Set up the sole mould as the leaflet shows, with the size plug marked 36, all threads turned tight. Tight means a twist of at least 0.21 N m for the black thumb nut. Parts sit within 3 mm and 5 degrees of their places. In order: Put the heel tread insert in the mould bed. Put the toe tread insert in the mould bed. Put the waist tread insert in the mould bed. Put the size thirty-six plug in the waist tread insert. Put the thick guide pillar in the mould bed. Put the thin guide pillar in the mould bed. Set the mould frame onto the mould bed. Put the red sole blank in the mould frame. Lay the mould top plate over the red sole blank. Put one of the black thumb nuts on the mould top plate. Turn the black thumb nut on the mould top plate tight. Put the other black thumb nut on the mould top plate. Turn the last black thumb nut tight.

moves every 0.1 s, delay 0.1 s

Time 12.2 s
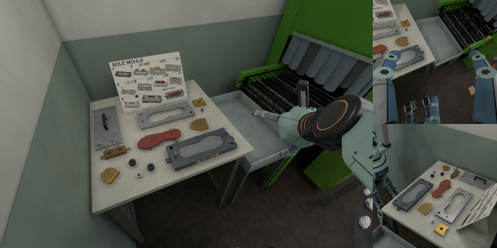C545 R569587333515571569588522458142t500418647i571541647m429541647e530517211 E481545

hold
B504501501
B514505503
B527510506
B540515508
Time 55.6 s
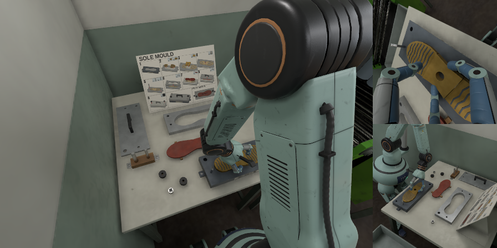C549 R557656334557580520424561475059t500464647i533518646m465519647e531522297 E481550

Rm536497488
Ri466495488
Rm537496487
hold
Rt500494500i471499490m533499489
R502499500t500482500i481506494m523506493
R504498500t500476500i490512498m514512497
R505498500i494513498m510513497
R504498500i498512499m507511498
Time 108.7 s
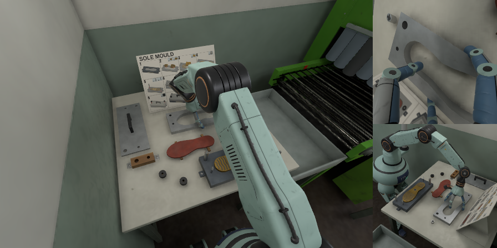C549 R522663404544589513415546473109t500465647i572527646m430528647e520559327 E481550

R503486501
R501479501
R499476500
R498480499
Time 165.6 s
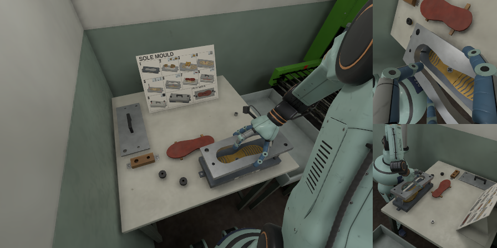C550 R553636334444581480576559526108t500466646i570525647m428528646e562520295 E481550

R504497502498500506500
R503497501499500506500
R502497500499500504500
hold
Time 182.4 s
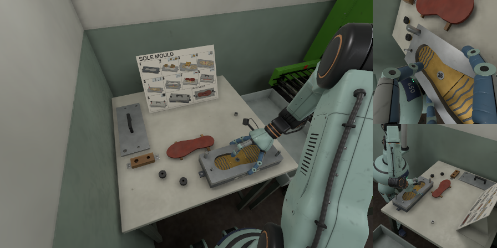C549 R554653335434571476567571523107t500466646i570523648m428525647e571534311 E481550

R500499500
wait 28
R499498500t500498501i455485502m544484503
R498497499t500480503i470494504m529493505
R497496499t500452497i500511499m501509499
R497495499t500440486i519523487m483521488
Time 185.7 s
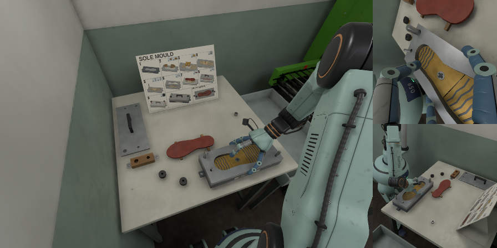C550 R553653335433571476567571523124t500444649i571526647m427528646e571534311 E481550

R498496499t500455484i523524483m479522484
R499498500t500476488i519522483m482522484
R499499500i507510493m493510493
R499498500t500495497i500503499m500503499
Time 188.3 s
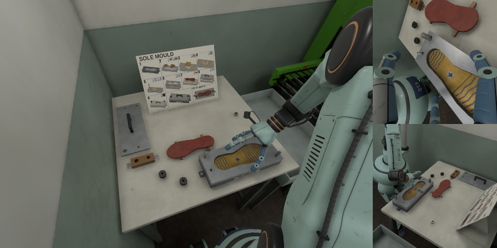C549 R552642334434571476567570523142t500419647i572541646m429542646e567527305 E481550

R494488502505498496500t500512500
R486484503512494491500t500511500i490494500m510494500
R476487506520490485500t500507499i492495499m509495499
R469491508526487480500t500505500i497498500m503498500
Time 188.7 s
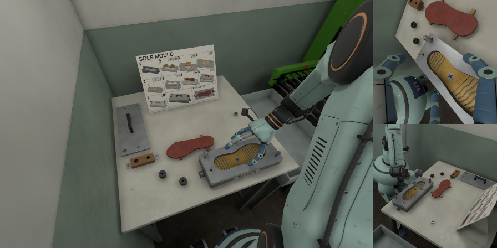C549 R548638336442580482572560536120t500432647i559534647m441534647e558519294 E481550

R467493509529484479500t500505500i496498500m504498500
R465495509530481480500t500498501i494497501m506497501
R464497509529478482500t500509502i479488500m521488500
R462499509526475484500t500502500i499500500m501500500
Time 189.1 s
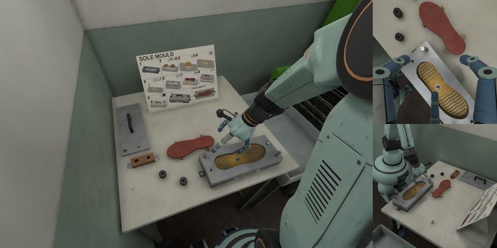C549 R534636341471595510568514572108t500435647i552530647m448530647e546510276 E481550

R461501509522471486500t500514499i488493499m512493499
R459505509518466487500t500498498i510506499m490505499
R460509509513464488500t500496499m492504499
R461513509508462488500
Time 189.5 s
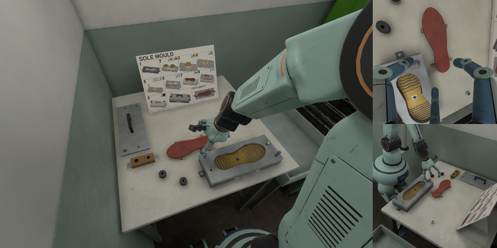C549 R520637345481594527535480592088t500445647i544525647m456525647e543510273 E481550

R462516508502462489500
R463519507497462488500
R464521505493462487500
R467522505491464487500
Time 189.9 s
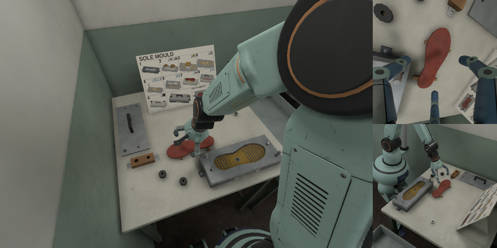C549 R501645348485597519468477592107t500438646i553531647m447531646e532517288 E481550

R469523504490466487500
R476522503492474489500
R485520501495484493500
R493514500497491496500
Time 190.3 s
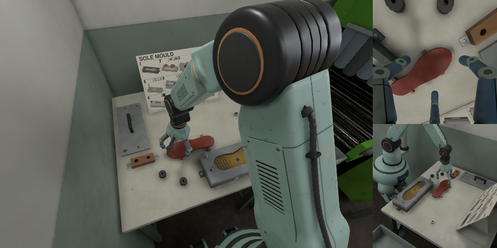C550 R490655349498600502428497570107t500438646i553531647m446531646e522527299 E481550

R498506500
hold
R500500500
hold
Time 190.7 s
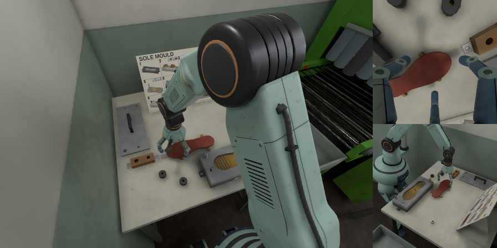C549 R489658349500600500425500566107t500438646i553531647m446531646e520529301 E481550

hold
R501508501
R501516501
R501517501
R500514501
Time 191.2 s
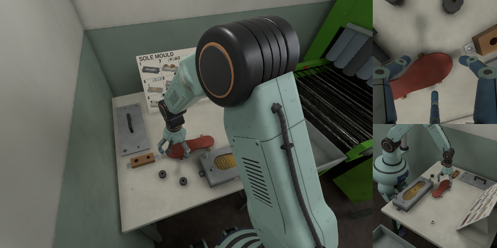C549 R489662349500600500425500566107t500438646i553531647m446531646e519531303 E481550

R500508500
hold
hold
Rt500509500i495497500m506497500
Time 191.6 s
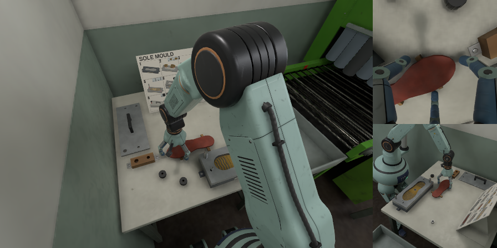C549 R489665349500600500425500566107t500438646i553531647m446531646e518532305 E481550

Rt500514500i490494500m511494500
Ri489494500m511494500
Rt500498500i499499500m502499500
Rt500501500i496498500m506495500
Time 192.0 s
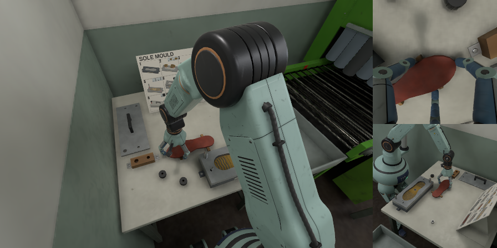C549 R489665349500600500425500566091t500447647i546527647m453528646e518532305 E481550

Rt500506500i491495500m511492500
Rt500508500i490495500
Rt500513499i487493499m514491499
hold
R500499500
R500494500t500511499m513491498
R500488500
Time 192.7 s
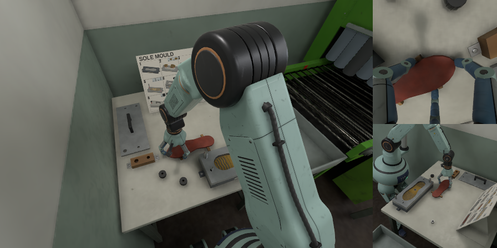C549 R489664349500600500425500566088t500448647i545526647m455526647e518532304 E481550

R500484500
R500484499
R500489500
hold
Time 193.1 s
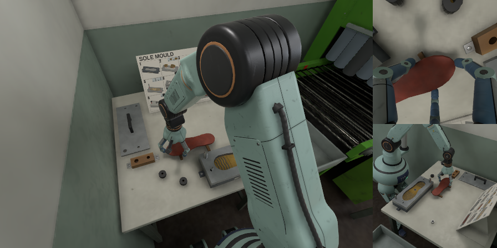C549 R489658349500600500425500566087t500448647i544526647m455526647e520529301 E481550

hold
Ri489492499m511491499
R501498500500501499500
R505491502500504499500
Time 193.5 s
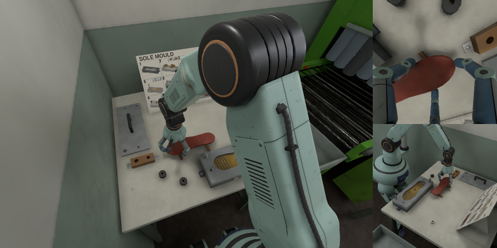C549 R489658349500600500425500566087t500448647i545526647m455526647e520529301 E481550

R510482505500510500500
R519475508500519500500
R528472510500527499500
R532474510500531499500
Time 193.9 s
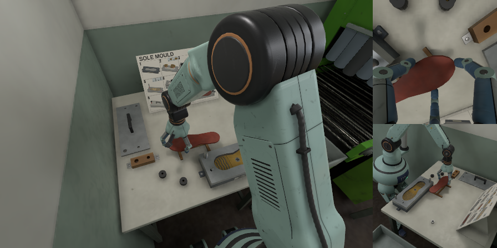C549 R495649352500600500441500581087t500448647i544525647m455526647e526524297 E481550

R533479508500532500500
R533483505500533500500
R533486503500533500500
R533489501500533500500
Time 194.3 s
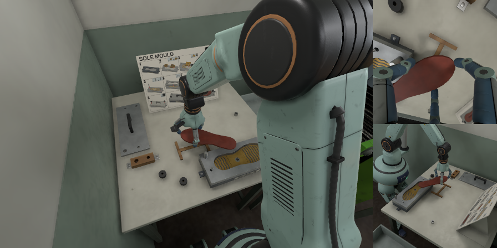C549 R509641355500600500486500599087t500448647i544525647m455525647e534519293 E481550

R532492498500533500500
R532495497500532500500
R532497495500532500500
R531498495500532500500i490492499m511490499
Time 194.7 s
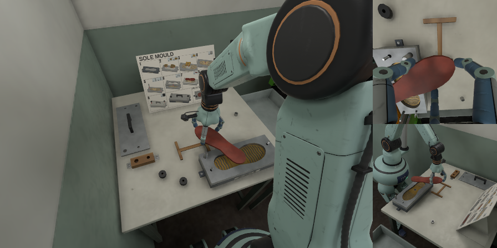C549 R524638354499600501535500594087t500448647i544525647m455525647e540517289 E481550

R531499494500533499500
R532500493499532499500
R532500493500532500500
R532501493500532500500
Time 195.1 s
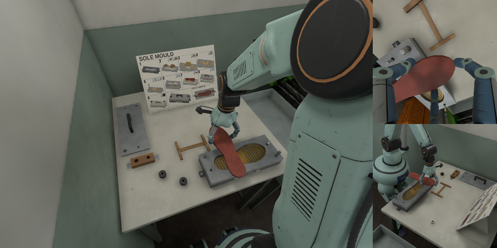C549 R538637351499600501576500565087t500448647i544525647m455525647e544515286 E481550

R531501493499532500500
R531501492499533499500
R531501492500533499500
R531502492500532500500
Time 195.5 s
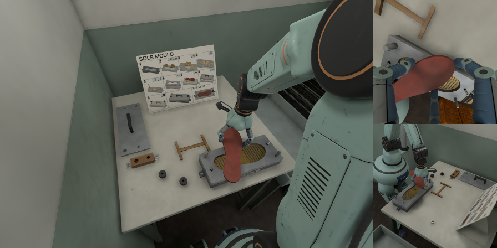C549 R551638348500600501598500521087t500448647i544525647m455525647e547514285 E481550

R531503492499532500500
R530505493499532500500
R530508493499533499500
R530512493500533499500
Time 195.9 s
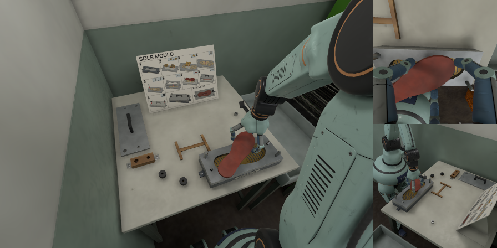C549 R565640345500600501596500472087t500448647i544525647m455525647e551514286 E481550

R527516494500530499500
R520519495500523500500i491491499
R511518497500513500500
R505511499500505499500
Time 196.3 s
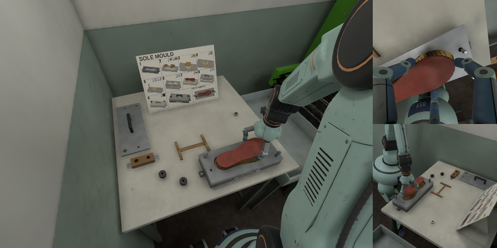C549 R575647342501600501578500437087t500448647i545525647m455525647e555517291 E481550

R501503500500501499500
hold
hold
hold
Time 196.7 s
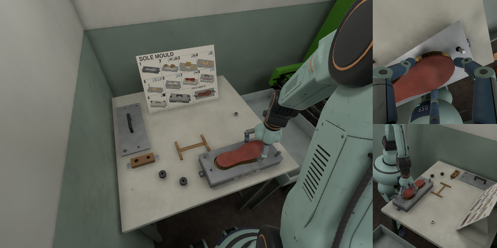C549 R576649342502600501576499435087t500447647i545524647m455525647e555517292 E481550

R498502498502501498500
R496504497504502495500
R497504498503501496500
R498504499
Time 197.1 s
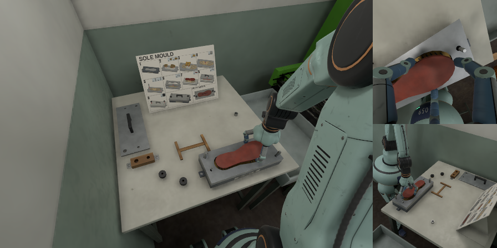C549 R575650342506600504575498434087t500447647i545524647m455525647e554517291 E481550

R500503500
R500502500500500500500
R500501500
hold
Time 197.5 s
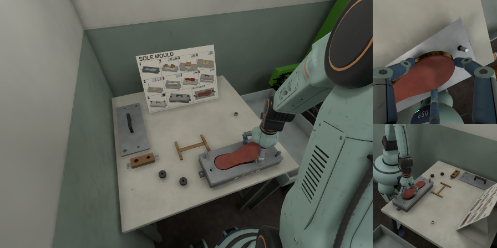C549 R575652342507600505575498434087t500447647i545524647m455525647e554517291 E481550

Ri490493499m510490498
hold
R500500500t500508499i493495499m508492499
Rt500503500i498498500m503498500
R500501500t500499500i501500500m499501500
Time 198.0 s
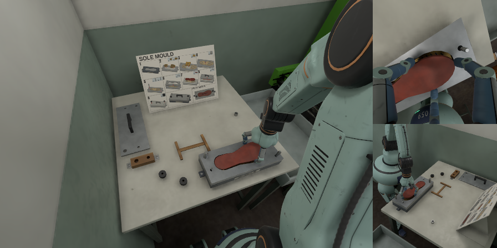C549 R575652342507600505575498434088t500446646i545524647m454525647e554517292 E481550

Rt500497500i503501500m497502500
R500498500t500496500i505502500m496502500
R500489500t500494500i507505500m494504500
R500481500t500496500i505504500
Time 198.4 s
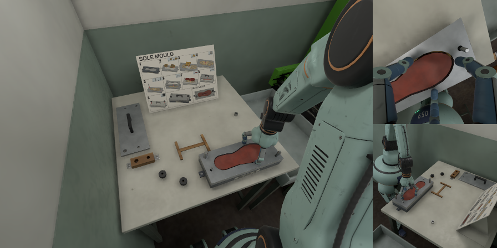C549 R575650342507600505575498434098t500442647i550527647m450528647e554517290 E481550

R500477500m498502500
R500479499
R500487500i500501500
hold
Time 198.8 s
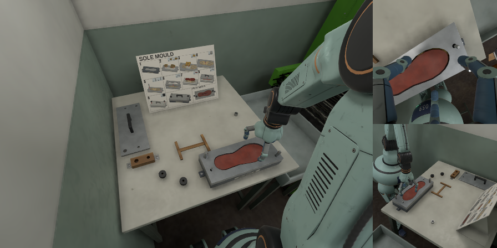C549 R575642342507600505575498434104t500440647i552529647m448530647e552513284 E481550

hold
hold
hold
R493493502502495500500t500512500i490494500m510495500
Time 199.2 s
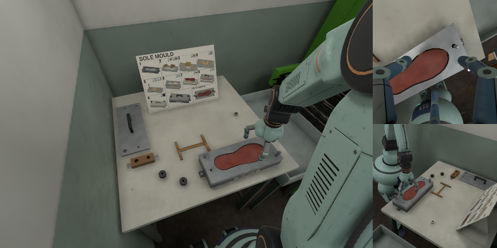C549 R575642342507600505575498434104t500440647i552530647m448530647e552514284 E481550

R484486506504487499500
R470486511507476498500t500510500i490494500m510495500
R458491516509465498500t500505500i490494500m510494500
R451494519510460497500t500503500i490494500m510494500
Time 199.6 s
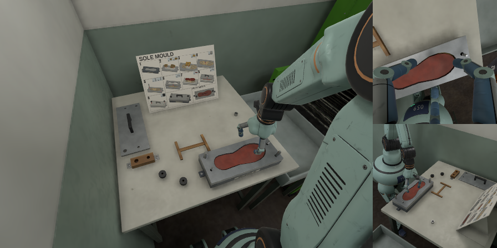C549 R563637347506598516593501463078t500452647i540523647m459524647e548511278 E481550

R448496519511458496500t500510500i489494500m510494500
R445498520511457495500t500512500i490495500m510494500
R443499521510457494500t500512500i495498500m505497500
R441499522509456493500t500505500i496498500m505497500
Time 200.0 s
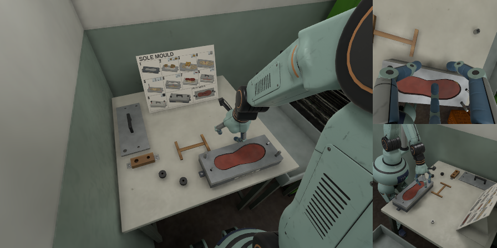C549 R539636356498595532596493525052t500464647i529517647m471517647e544511277 E481550

R441499522508457493500t500505500
R439500521508456492500t500503499i495497498m505497498
R439501521508457492500t500502500i499499500m501500500
R440502520507457492500t500501500
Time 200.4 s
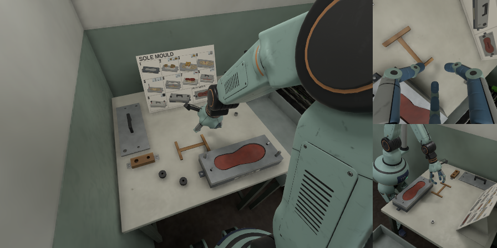C549 R513636365487592538560477576044t500469646i525515646m475515646e539514284 E481550

R439503520507457491500
R438504519507456491500m499500500
R439504519506456491500
R441504519504457492500
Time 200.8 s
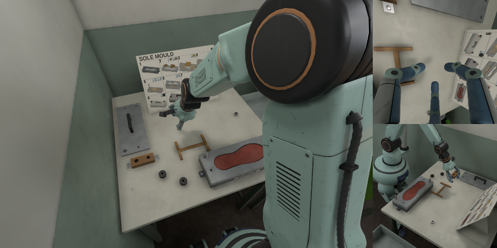C549 R490637373477591535507466594045t500469646i527515647m474515647e532519291 E481550

R441505518503456492500
R441507517503455493500
R443507516501456494500
R445508515500456494500
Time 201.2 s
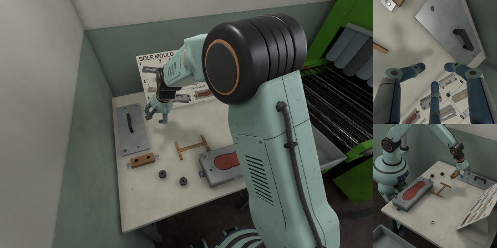C549 R462640380469594518438466571045t500469646i527515647m473515647e519534306 E481550

R448508514500456495500
R450509513501456496500
R452509512503456498500
R455510509504458500500
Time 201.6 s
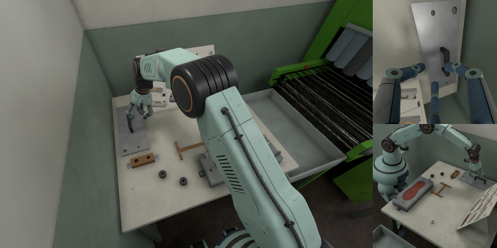C549 R440644385471596498405472516045t500469646i527515647m473515647e505557318 E481550

R460511506505462502500
R471513502505471503500
R482515500504480503500
R492509500502490502500
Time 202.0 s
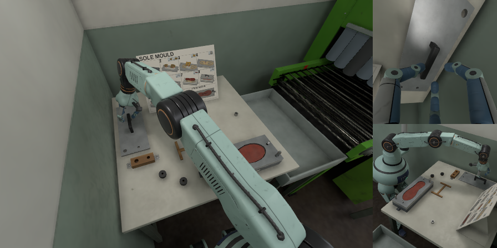C549 R427649386471595490409470471045t500469646i527515647m473515647e497580322 E481550

R497503500
hold
hold
hold
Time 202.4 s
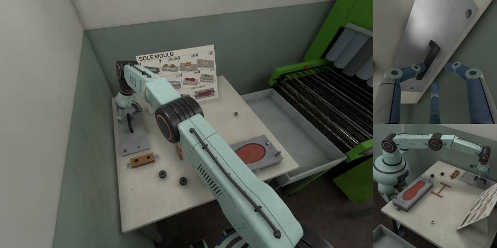C549 R426650386471595490410469469045t500469646i527515647m473515647e496582323 E481550

R502508501
R505515502
R504520502
R501521501
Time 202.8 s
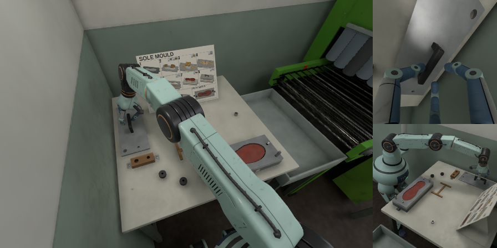C549 R427655386471595490410469469045t500469646i527515647m473515647e496583323 E481550

R498518499
R497512499
R498506499
R499502500
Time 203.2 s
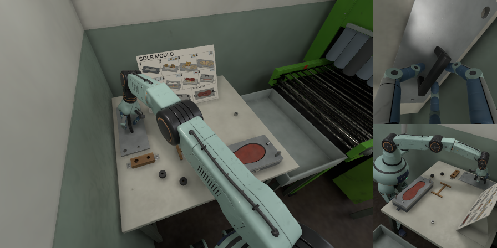C549 R427661386471595490410469469045t500469646i527515647m473515647e496586323 E481550

hold
hold
Rt500505500i495497500m504498500
hold
Rt500505500i495497500m504498500
